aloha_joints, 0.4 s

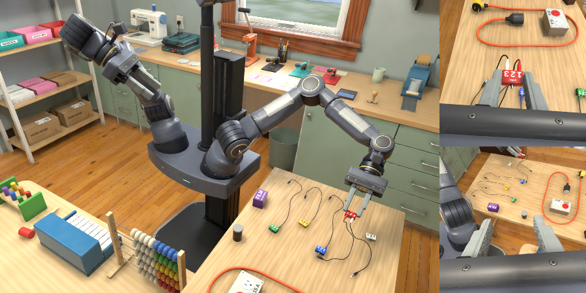R joints -36 43 10 31 30 104 116, 383 149 492, -39 68 -62, 87 50 0, 55. L joints -28 -47 -93 79 5 66 89, 124 681 175, 82 2 -57, 2 -100 0, 29. Torso joints 449. Camera 899 762 836, -67 -50 -56, -61 79 2
[-0.489, -0.813, -1.627, 1.385, 0.088, 1.152, 1.558, 0.26, -0.629, 0.742, 0.170, 0.549, 0.523, 1.812, 2.024, 0.50, 0.449]

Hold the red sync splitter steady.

[-0.458, -0.952, -1.726, 1.549, 0.045, 0.911, 1.452, 0.00, -0.628, 0.738, 0.170, 0.558, 0.523, 1.808, 2.022, 0.50, 0.449]
